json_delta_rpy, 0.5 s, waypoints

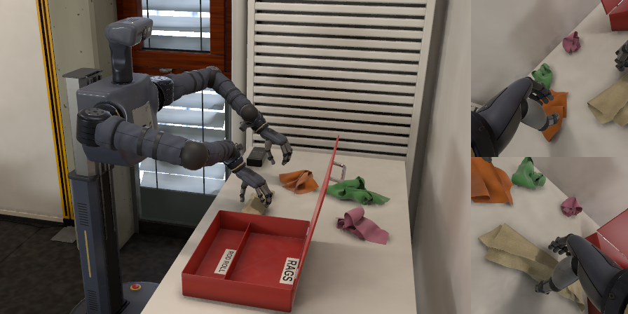R 499 117 835, 2 0 -100, 100 1 2, 82, tips 15 -2 125, 21 95 126, 4 95 125, -12 96 121, -27 95 107. L 529 322 914, 17 -2 -99, -98 12 -17, 30, tips 15 -24 124, 21 -69 125, 4 -69 125, -12 -70 122, -28 -71 110. Base. Camera 1031 -1624 1747, -31 87 -38, 94 33 0

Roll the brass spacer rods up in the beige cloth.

{"right": {"position": {"x": 0.3, "y": 0.5, "z": -19.3}, "rotation": {"roll": 0.1, "pitch": -0.1, "yaw": 0.0}, "thumb": {"thumb_x": 0.1, "thumb_y": 0.1, "thumb_z": 0.0}, "index": {"index_x": 0.0, "index_y": 0.2, "index_z": 0.0}, "middle": {"middle_x": 0.0, "middle_y": 0.2, "middle_z": 0.0}, "little": {"little_x": -0.4, "little_y": 1.4, "little_z": -0.6}}, "left": {"position": {"x": -0.1, "y": 0.1, "z": -0.1}, "index": {"index_x": 0.0, "index_y": -0.1, "index_z": 0.0}, "middle": {"middle_x": 0.0, "middle_y": -0.1, "middle_z": 0.0}, "ring": {"ring_x": 0.0, "ring_y": -0.1, "ring_z": 0.0}, "little": {"little_x": 0.1, "little_y": 0.0, "little_z": 0.0}}}
